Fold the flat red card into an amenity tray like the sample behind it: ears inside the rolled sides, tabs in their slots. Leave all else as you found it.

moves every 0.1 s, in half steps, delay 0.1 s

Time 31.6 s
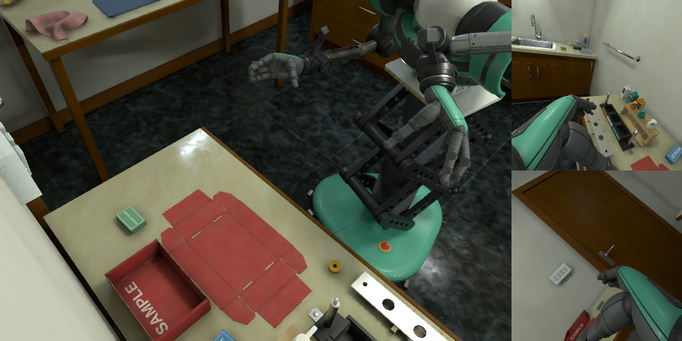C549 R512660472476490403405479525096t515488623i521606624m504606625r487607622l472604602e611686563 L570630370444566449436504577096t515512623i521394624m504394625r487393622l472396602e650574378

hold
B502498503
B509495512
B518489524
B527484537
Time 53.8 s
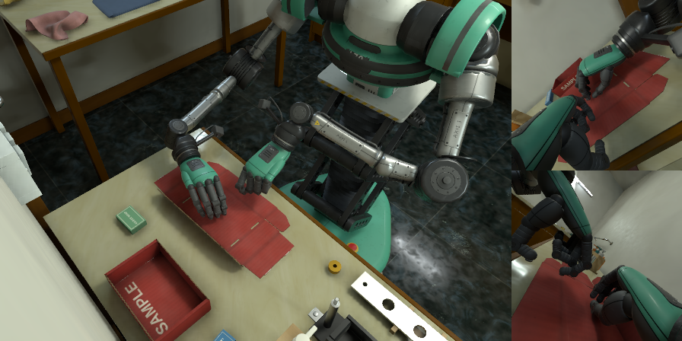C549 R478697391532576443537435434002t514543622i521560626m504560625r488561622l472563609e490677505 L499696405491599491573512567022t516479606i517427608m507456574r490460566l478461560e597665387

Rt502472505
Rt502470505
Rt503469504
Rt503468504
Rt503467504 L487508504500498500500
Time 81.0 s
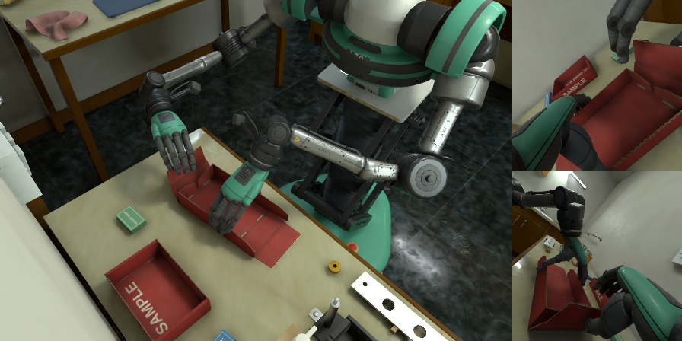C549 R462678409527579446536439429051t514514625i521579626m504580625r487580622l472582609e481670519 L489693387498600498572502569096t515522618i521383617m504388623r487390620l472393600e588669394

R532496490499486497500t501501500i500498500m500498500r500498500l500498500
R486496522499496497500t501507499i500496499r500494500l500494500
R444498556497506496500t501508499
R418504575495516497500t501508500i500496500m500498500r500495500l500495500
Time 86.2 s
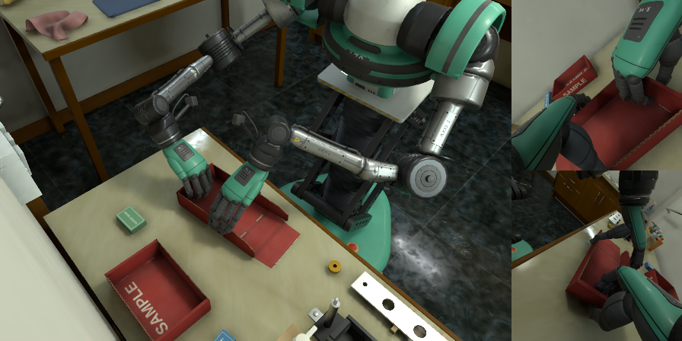C549 R464697409505600496575494434011t515537622i521561624m504565624r488564621l472564609e474659500 L489693387498600498572502569096t515521618i521382617m504387623r487389620l472393600e588669394

R495500502495500493500t502508498i499494499m500497500l500498500
R496500500496500495500t502509497i499494498m500497500l500498500
Rt501510497i500492498m500497500l500498500
Rt501510497i500492498m500497500l500497500
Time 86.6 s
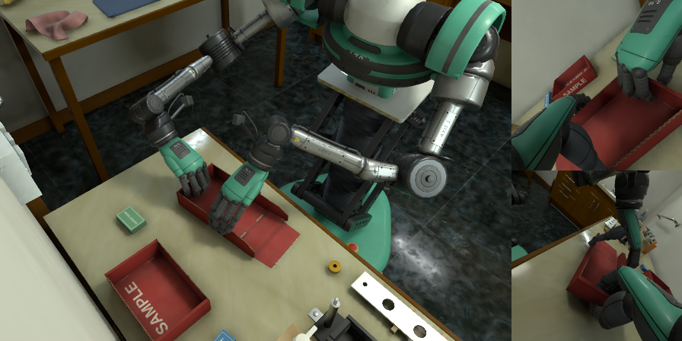C549 R464697410509599492575488435004t516540621i520558624m504561624r488564621l472562609e474659501 L488693387498600498572502569096t515521618i521382617m504387623r487389620l472393600e588669394

Rt501511496i500492497m500497499r500499500
Rt502514495i499490497m500497499
Rt502515494i499490496m500497499l501497499
R498500499499500502500t502514495i499491497r500499500
R500500500496500507500t501508497i500493498m500499500 L499518497
R502500501490502515500t501504499i500496499r500501500l501498500 L499522497
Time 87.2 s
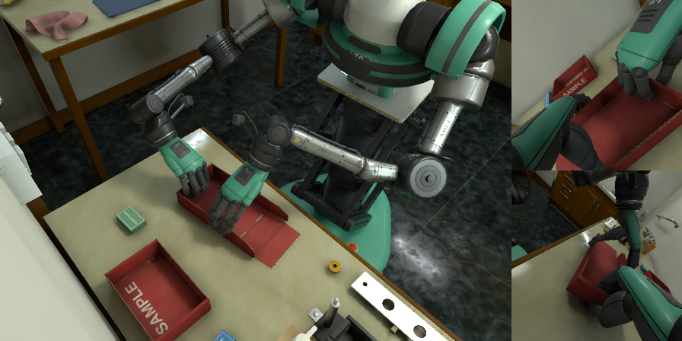C549 R464697410508599492575489435002t516540622i520557624m504558624r488562621l472560609e474659501 L488693387498600498572502569096t515521618i521382617m504387623r487389620l472393600e588669394

R502500501484504523500t500501500i500497499m500501500l500499500 L501526498
R503496504481504528500t500499500i500499499r500501501 L502528496t500483505i500510504m500506500r500503501
R503492504478504529500t500499501m500501501r500501501
R503490504474502529500t500499501i500499500
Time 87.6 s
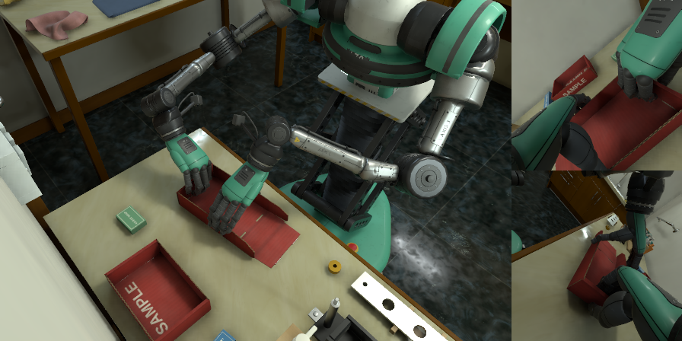C549 R464696410491598481575494434005t515538623i521557625m504559624r488564621l472560610e474662511 L488693387498600499572502569096t515520618i521383617m504387622r487389620l472392600e588669394

R501490503470502527500i500500501l500498499e503506564
R500492504469502520500t500504499i500497500m500499500r500499500
R498496504471502508500t501510496i500493498m500497499r500498499
R496502503476502499500t502515494i500490496m500496498 L499522497t500492503i500505503m500503501r500502501
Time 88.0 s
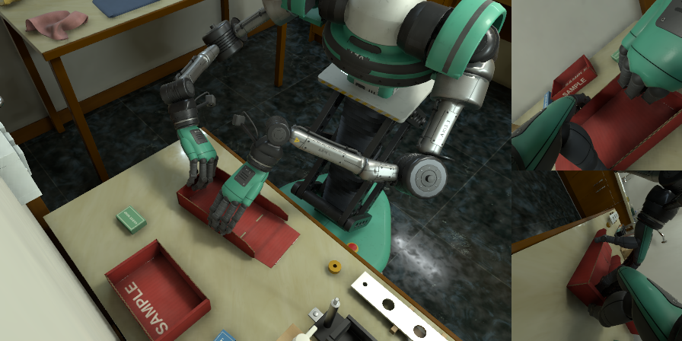C549 R464694410475589462575493434005t515539624i521558626m504560625r488563622l472558609e476664523 L488693387498600499572502569096t515520618i520383617m504387621r487389619l472392600e588669394

R496502500484500492500m500496498r500498500 L499516497t501500500i500500501m500500501r500501500
R496502500491500491500i499490496m500495498r500499500 L502510496t500501499i500500499m500499499r500499499l500499499
R496502498495500493500i499491497 L502506496t501501499i500500499m500499498r500498499l500498499
R498508499r500498499 L501502498t500502500i500499499m500498498r500497499l500497498
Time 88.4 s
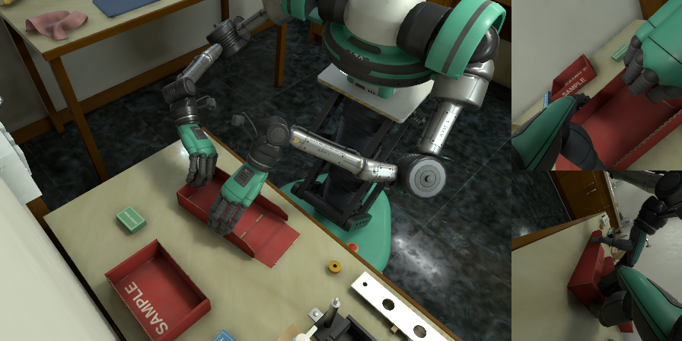C549 R464694410479586453574483435002t515541623i521557625m504559625r488562621l472558609e478665526 L489693387500600500572500569096t517522617i520380615m504386621r487388619l472391599e588669394

R500516500m501494498 Lt498503499i500498498m500497498r500497498l500497498
R500524500 Lt497505497i500495496m500493495r500493494l501495496
R500532500 Lt498505496i500495496r501493494
R498538499 Lt498505495i500498498r501494495l500495496
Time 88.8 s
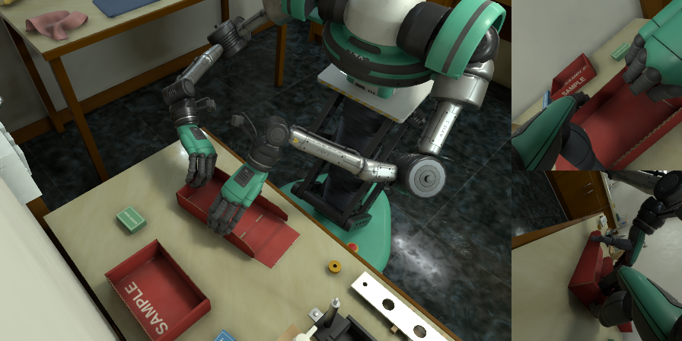C549 R464695410479585451574482435001t514541622i521556625m504559625r487562621l472558609e478666526 L489693387500600500572500570096t515527615i521376612m504380617r487382614l472386595e588669394

R498536499504500497500 Lt497503496i500502501l499496496
R498540499506500497500 Lt498500498i500503503
R500536500 Lt501499500i500499500r500501501l500499499
R499538502 Lt502495504i500502501m500502501r500503503l500502502
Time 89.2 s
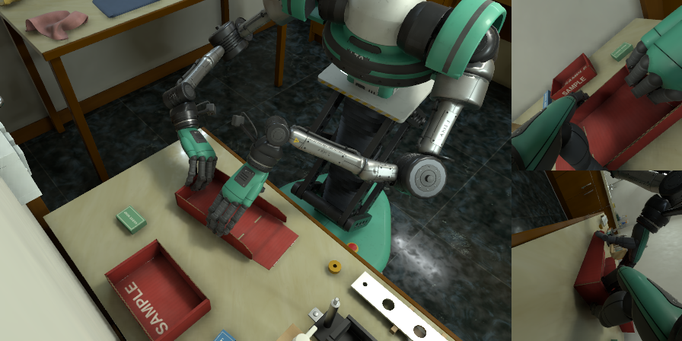C549 R464697410479584451574481436001t513541622i521556625m504558625r487562621l469559609e479667526 L489693387500600500572500570096t513531610i521375612m504378615r488377611l472382591e588669394

hold
Rt504513496m500496499r500499500l505499500
Lt499498502i500504502m500502501r500501501l500501501
Lt499497502m500503501r500501501
R500532500t504510497i499493498m500497499l504500500 Lt499498501m500502501
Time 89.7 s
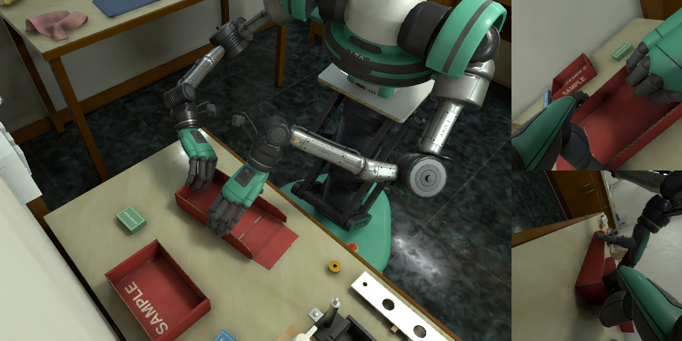C549 R464697410478584450574481436001t512541623i521556625m504559625r487562621l468560609e479667526 L489693387500600500572500570096t514526615i520377612m504380616r488381614l472384594e588669394

R500520500t501503499i500498499m500499499r500499500l501500500 Lt500501499i500500501m501500500
R500506500t500499500i500501500m500501500r500501500l500501500 Lt501503498i500498499m500498499r500499499l500499499
R498500499t500499500m500501500 Lt501503497i500498498m500497498r500498498l500498498
R498498499t501498500i500502500m500502500r500502500l501502500 L498496499t501498501i500502501m500501501r500501501l500501501
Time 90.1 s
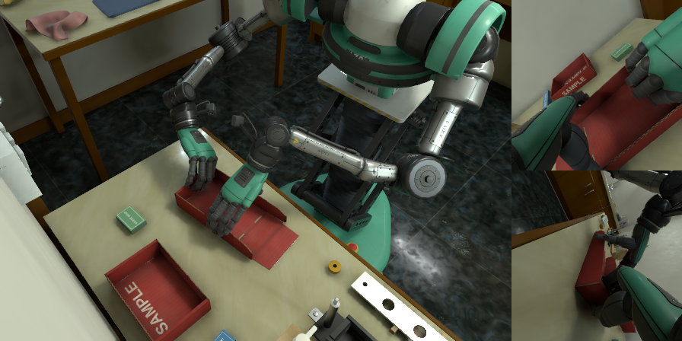C549 R464697410479585452574482435005t511539623i521558625m504560626r487563621l467560608e478667526 L489693387500600500572500570096t513527614i520375611m504378615r488380614l472383593e588669394

R500498500t501498500i500502500m500502500r500503500l500503500 L499470502t502501500i500501501m500499500r500499499l500499499
R502496501r500502500l501502500 L499442506499502502500t503500501i501501501m500502502r500501501l500501501
R502484501t501493501i500506500m500505500r500506500l502507501 L503430511495512506500t501498501i501504503m500503502
R500468500t502495501i500503500m500501500r500501500l504503501 L511436513489524512500t500496503i500507506m500505504r500504503l500504503
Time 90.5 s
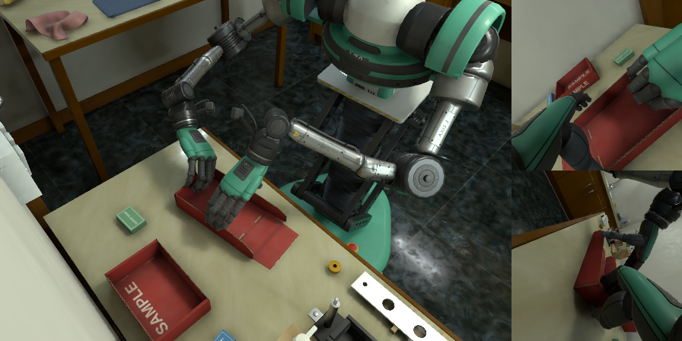C549 R464696410480586453574482435011t512536623i521561625m504563626r487567621l468565609e478666525 L488684388498600499574502567096t515526615i521377613m504380617r488381614l472384593e587667392

R500442500t502492501i500506500m500504500r500504500l502505500 L520452510487530516500t500496503i500509507m500505504r500505503l500505504e542494475
R502428501501502498500t502494501r500501500l502503500 L524470510489532517500t500494503i500506504m500505503r500506504l500504504
R497440505504512493500r501500500l502503500 L527482509489532517500t500492504i500507504m500506503r500506503l500505504
R491468509507524486500r500498500l502501500 L527488509491532518500t500492504i500506503m500506503r500505503
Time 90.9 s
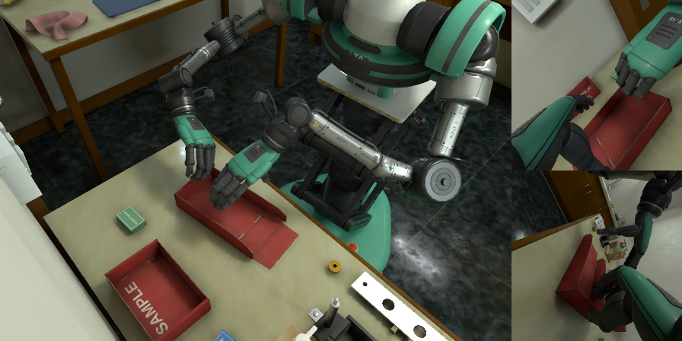C549 R464684411480587455572481433024t515528624i521567625m504567626r487569621l471570609e475662525 L492677390486599491585516549096t515519619i521387620m504387621r488388619l472390599e597667388

R488486510509530482500t500499500 L529490508493532519500t500493504i500505503m500505503r500505503l500506504
R489488508508532484500t500499500 L530492507493530519500t500494503i500506504m500506503r500507502l500505503
R493490505510534485500 L533496506494530520500t500495502i500506503m500501501l500502501
R495490504510534485500 L534498504496532521500t500496501i500503501m500502501r499505500l500501501
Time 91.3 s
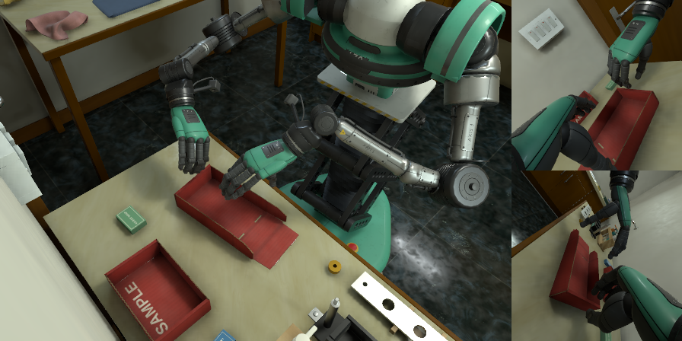C549 R461681413481592465553479418025t515527624i521567625m504567626r487568621l472570609e475661527 L498675392471595490591530529096t515511623i521394624m504393625r488395621l473399604e611667386

R496492503508534484500 L536502501496532521500t500499500i500502500m500502500l499502501
R497494501508534484500 L536504501496532521500t500496500i500505500m500508500r500507500l499504502
R501496498507534486500 L536508501498532521500t500493500i500509500m500512500l500506503
R503496495509534487500 L538510497500532522500t500491500m500513500r500507500l500503501
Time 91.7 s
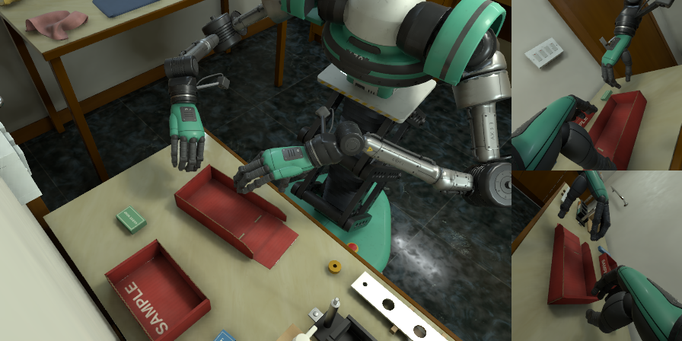C549 R461680413484595474529480407025t515527624i521567625m504567626r487568621l472570609e474661527 L504675392456590496590544507088t515505624i521404627m504401625r488403621l472403606e628664384

R506498492509534487500 L539514495502532522500t500488500i500505498m500512500r500506500l500506502
R507498490507534486500m500499500l500499500 L537516494503532520500t500492500i500507499m500506500r500507500l500505502
R507500490506530489500 L531514493502528517500t500493500i500509499m500505500r500511500l500506501
R507500490505524491500 L526514489503522515500t500494500i500505500m500505500r500505500l500503500e531460489
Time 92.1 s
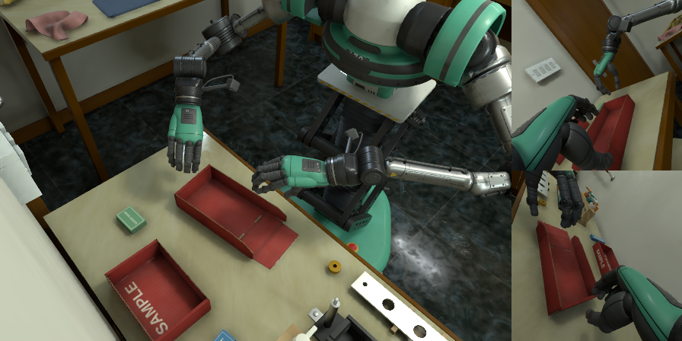C549 R462680412488598483506483402025t515527624i521567625m504566626r487568621l472569609e475662523 L511678392445583507582556488066t515494624i521414625m504412625r488412621l473412610e641653381

R507500490506522492500 L522512491504518513500t500494500i500505500m500505500r500505500l500502500e522484500
R511502488506526492500 L517510493502512510500t500495500i500505500m500505500r500505500l499499499e515498506
R515502485507530490500 L509504496t500496500m500505500l499497498
R517506480507534490500 Lt500495500m500501500l499501498
